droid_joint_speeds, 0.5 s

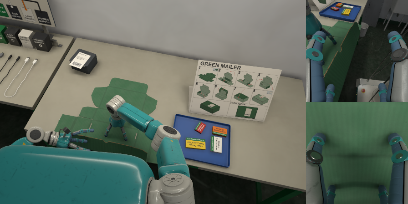R joints 53 9 -61 61 -129 83 18, 463 -39 863, -1 0 -100, -79 -62 0, 126, tips 0 -73 123, 73 0 123, 0 73 123, -73 0 123. L joints 4 33 -30 113 -94 57 -103, 307 76 962, 3 -92 -40, -61 -33 72, 126, tips 0 73 123, 73 0 123, 0 -76 122, -73 0 123. Torso joints 590. Base. Camera -133 -191 1983, 57 -1 -82, 7 -100 6

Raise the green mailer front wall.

[0.00, 0.00, 0.00, 0.00, 0.00, 0.00, 0.00, 0.00, 0.000, 0.000, 0.000, -0.001, 0.000, 0.002, 0.000, 0.000, 0.000, 0.000, 0.000, 0.000, -0.21, 0.29, 0.09, 0.18, -0.11, 0.05, 0.39, 0.00, 0.000, 0.000, 0.000, 0.000, 0.000, 0.000, 0.000, 0.014, 0.008, 0.000, 0.000, 0.000, -0.001, 0.000, 0.000, 0.000]
